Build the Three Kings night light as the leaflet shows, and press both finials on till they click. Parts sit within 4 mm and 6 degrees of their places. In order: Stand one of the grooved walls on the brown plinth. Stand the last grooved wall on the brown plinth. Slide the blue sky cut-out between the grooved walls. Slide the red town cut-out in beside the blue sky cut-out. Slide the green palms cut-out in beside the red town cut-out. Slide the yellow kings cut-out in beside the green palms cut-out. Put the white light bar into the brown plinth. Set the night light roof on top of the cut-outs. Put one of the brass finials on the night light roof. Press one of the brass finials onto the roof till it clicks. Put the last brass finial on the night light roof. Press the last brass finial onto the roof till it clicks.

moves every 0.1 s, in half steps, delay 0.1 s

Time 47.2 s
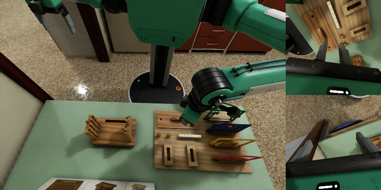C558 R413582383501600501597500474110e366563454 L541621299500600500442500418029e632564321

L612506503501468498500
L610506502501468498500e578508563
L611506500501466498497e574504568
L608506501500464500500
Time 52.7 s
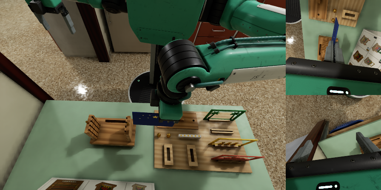C558 R413582383500600501597500474110e366562454 L510597294495600501495500400002e606552314

L394476493e395488492
L392478495499500504500e396490497
L394482496499500504500e395494502
L410492496e409500506
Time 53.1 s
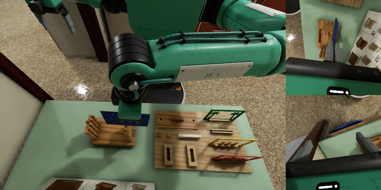C558 R413582383500600501597500474110e366562454 L487593293493600501495501400002e584549312

L430504496e427508506
L450522496e446516504
L466534499e463520502
L484526501
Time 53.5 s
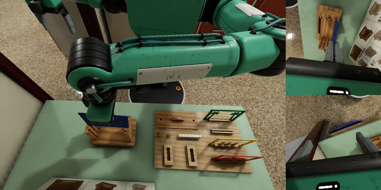C558 R413582383500600501597500474110e366562454 L472596292492600501495500400002e568550313

hold
hold
hold
hold
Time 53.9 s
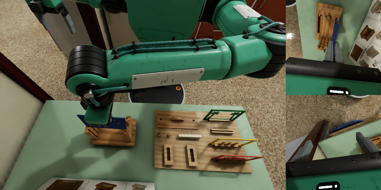C558 R413582383500600501597500474110e366562454 L471598292492600500495500400002e566552313

hold
L504498501
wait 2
L504498501
hold
L502498501
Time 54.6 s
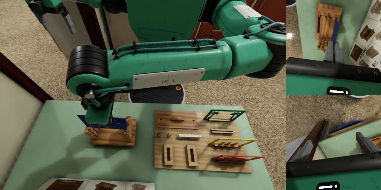C558 R413582383501600501597500474110e366562454 L471598292492600500495500400002e566552313

L493496499500498503500
L487496497
L491498498
L497498500
